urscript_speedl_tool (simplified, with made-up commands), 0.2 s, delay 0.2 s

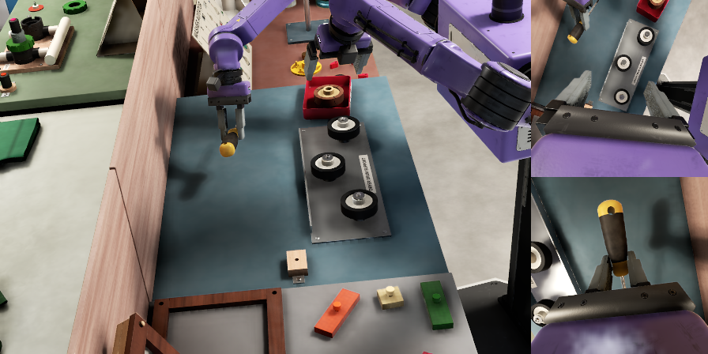R -184 1017 1644, -3 93 -38, -99 2 12, 30. L 57 779 1476, -20 87 46, 97 9 24, 94. Base. Camera 1123, -6 57 82, 99 10 0

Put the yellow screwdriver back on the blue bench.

right: speedl(in_tool([-0.044, 0.026, 0.123, -0.07, -0.10, 0.04]), a=5)
right: rq_move(254)
left: speedl(in_tool([0.000, 0.000, 0.000, 0.00, 0.00, 0.00]), a=5)
left: rq_move(0)
set_base([0.000, 0.000, 0.00])
